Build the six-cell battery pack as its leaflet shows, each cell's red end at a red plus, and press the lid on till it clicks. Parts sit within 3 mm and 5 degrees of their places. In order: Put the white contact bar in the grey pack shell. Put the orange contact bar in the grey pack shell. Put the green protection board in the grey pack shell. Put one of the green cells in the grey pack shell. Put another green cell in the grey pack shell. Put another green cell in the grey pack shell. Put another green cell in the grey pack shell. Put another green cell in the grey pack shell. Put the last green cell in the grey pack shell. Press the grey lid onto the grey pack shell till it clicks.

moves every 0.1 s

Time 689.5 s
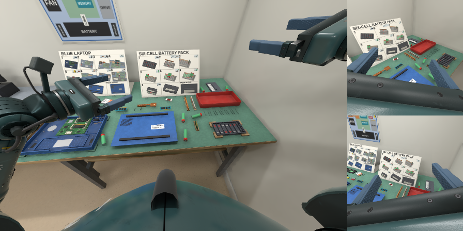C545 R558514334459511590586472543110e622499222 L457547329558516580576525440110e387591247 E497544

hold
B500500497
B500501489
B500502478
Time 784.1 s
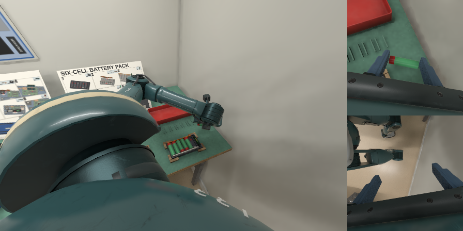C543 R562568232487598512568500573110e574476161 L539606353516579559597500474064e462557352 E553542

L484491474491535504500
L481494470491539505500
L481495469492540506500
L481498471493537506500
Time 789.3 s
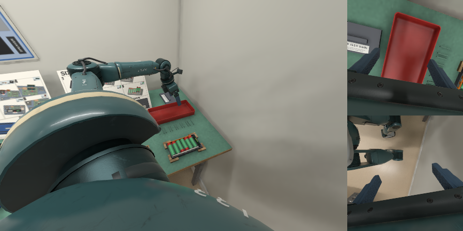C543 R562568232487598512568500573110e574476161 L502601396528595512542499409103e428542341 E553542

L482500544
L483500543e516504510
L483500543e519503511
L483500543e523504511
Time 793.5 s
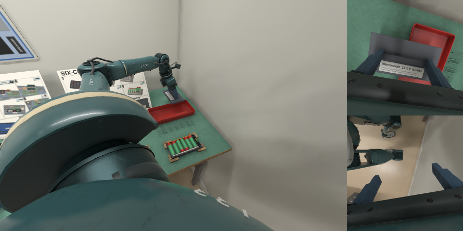C543 R562568232487599512568500573110e574476161 L501598405527595514542502409089e432543344 E553542

L519501448499493499500
L517501445499484500500
L515502443499475500500
L513502443499467499500
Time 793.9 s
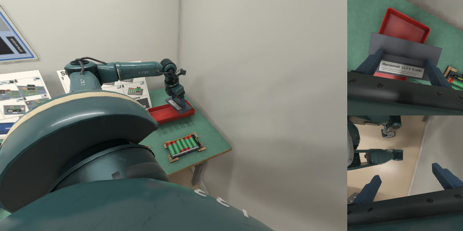C543 R562568232487599512568500573110e574476161 L508599382524595520561501420089e426541340 E553542

L511503444499463499500
L510502443499461499500
L510503442499460500500
L509503441499459500500e534510519
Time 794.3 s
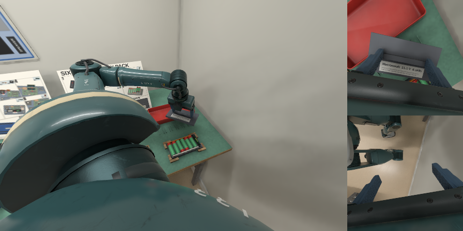C543 R563568232487599512568500573110e574476161 L512600359512595530593500463089e431543343 E553542

L509503439499458500500e546512521
L509503441500460500500e555515520
L508507445500463501500e560519516
L506512455500470501500e552518510
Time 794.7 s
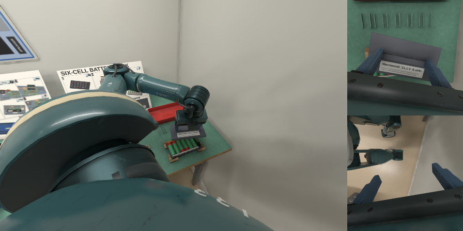C543 R562568232487599512568500573110e574476161 L516601335495595532598499519089e451549351 E553542

L504517470500480500500e534516504
L502518485499489500500e516510501
L500515494
L500509498
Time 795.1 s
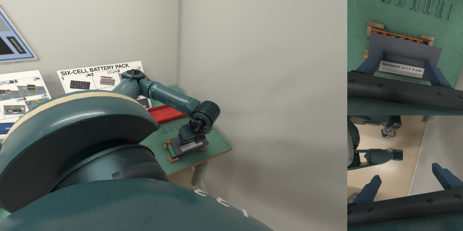C543 R562568232487599512568500573110e574476161 L517607326489595530593499538089e461554352 E553542

hold
hold
hold
L499500501
L498501502501500500500
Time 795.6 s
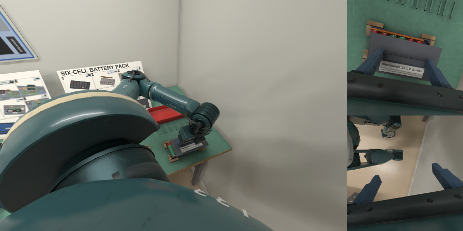C543 R562568232487598512568500573110e574476161 L517609326489595530593499538089e461554352 E553542

L496501502
L495502502
L495502502
L495502502
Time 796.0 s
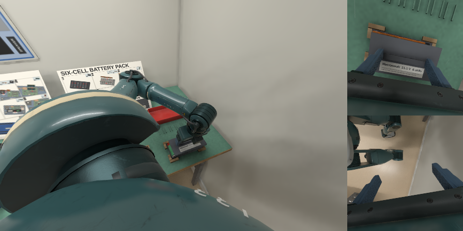C543 R563568232487598512568500573110e574476161 L515610327489595530593499538089e459554352 E553542

L495502502501500501500
L495502502
L496503502
L496504502
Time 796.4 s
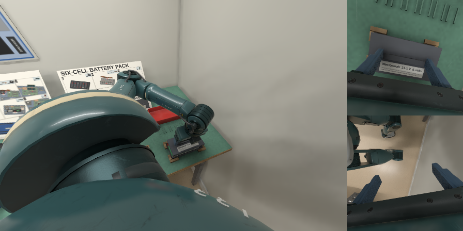C543 R562568232487598512568500573110e574476161 L513611328488594531593499538089e457554351 E553542

L497505501
L498505500
L499506500
L500506500
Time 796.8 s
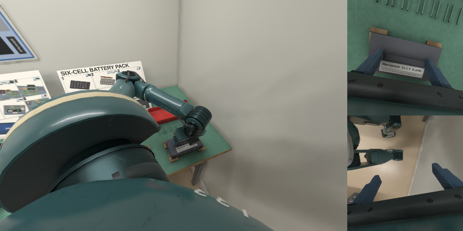C543 R562568232487598512568500573110e574476161 L512613328488594531593499538089e456554351 E553542

L500506500
L500506500
L500505500
L500507500
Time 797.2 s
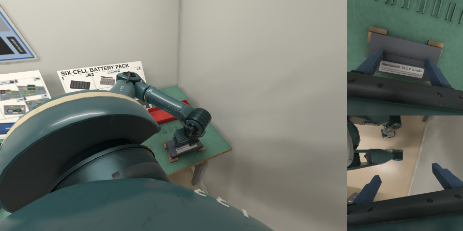C543 R563568233487598512568500573110e574476162 L512615329488594531593499538089e456555351 E553542

L500508500
L500510500
L500511500
L500512500
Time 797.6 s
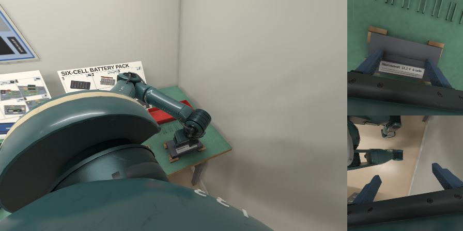C543 R563568233487598512568500573110e574476162 L512615329488594532593499538090e456556351 E553542

hold
L500501501
hold
hold
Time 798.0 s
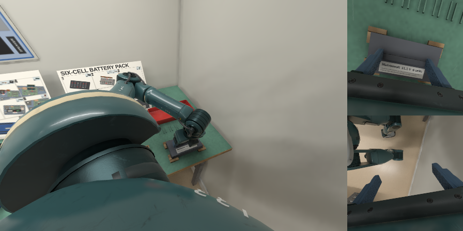C543 R562568232487599512568500573110e574476161 L512615328488594531593499538089e456555351 E553542

L500501500500500500500
hold
hold
L500500500
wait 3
L500500500500500500514
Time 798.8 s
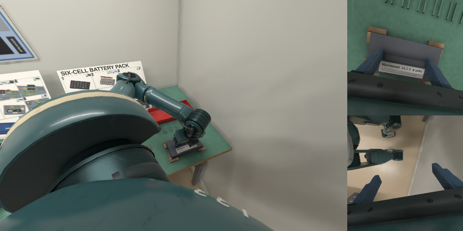C543 R562568232487598512568500573110e574476161 L512615328488594531593499538089e456556351 E553542

L500500500500500500512
hold
hold
hold
L500498500
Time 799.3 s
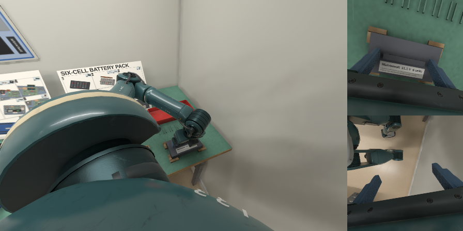C543 R562568232487598512568500573110e574476161 L512615328488594531593499538101e456556351 E553542

L501494500
L502488500
L505484500
L513480500
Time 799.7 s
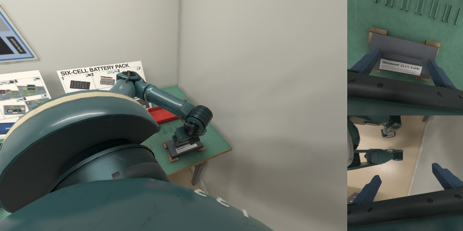C543 R563568232487599512568500573110e574476161 L513611328488594531593499538101e456554351 E553542

L523479501
L532481501
L539484501e540494503
L538486501e539485502
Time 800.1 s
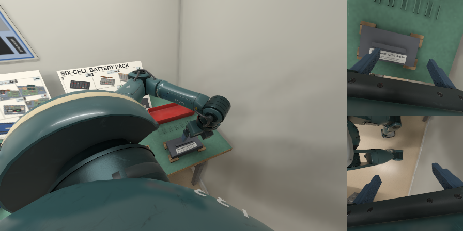C543 R562568232487599512568500573110e574476161 L525603329488594531593499538101e469553353 E553542

L533489502e532480501
L524493501e522486500
L515496500
L507498500
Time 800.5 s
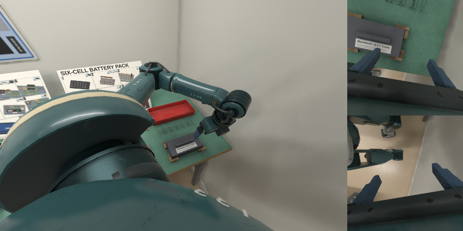C543 R562568232487599512568500573110e574476161 L536599329488594531593499538101e480547353 E553542

hold
hold
hold
hold
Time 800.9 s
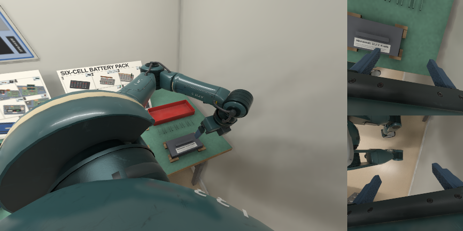C543 R563568232487599512568500573110e574476161 L537599329488594531593499538101e480547353 E553542

hold
hold
hold
hold
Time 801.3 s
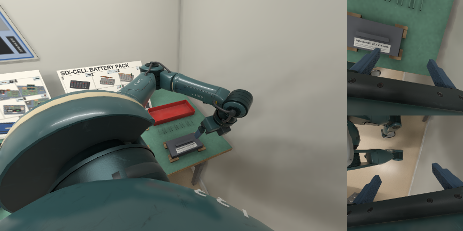C543 R562568232487598512568500573110e574476161 L537599329488594531593499538101e480547353 E553542

done
